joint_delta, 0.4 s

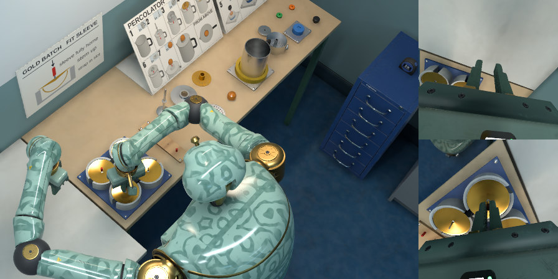R joints 88 13 -82 105 120 -121 152, 427 5 873, 1 1 -100, 35 94 1, 6. L joints 104 35 -85 89 132 -120 15, 561 190 950, 0 2 -100, 98 18 0, 24. Torso joints 238. Base. Camera -170 637 2559, 26 -48 -84, -76 -64 13

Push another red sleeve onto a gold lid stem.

R487499497496482505492494 B500500500
